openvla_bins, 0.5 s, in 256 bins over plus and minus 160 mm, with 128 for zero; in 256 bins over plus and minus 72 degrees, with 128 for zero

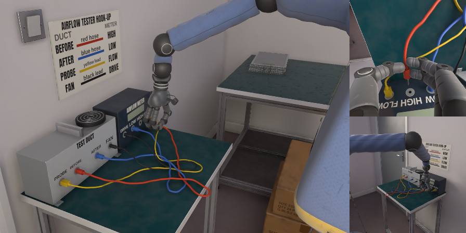R -73 47 1392, -9 91 40, -59 28 -76, 5, tips 0 -18 159, 15 5 160, -15 14 161. Camera 685, 1 -91 -42

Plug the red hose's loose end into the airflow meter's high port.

122 130 132 128 126 127 0 128 128 128 128 128 128 128 128 128
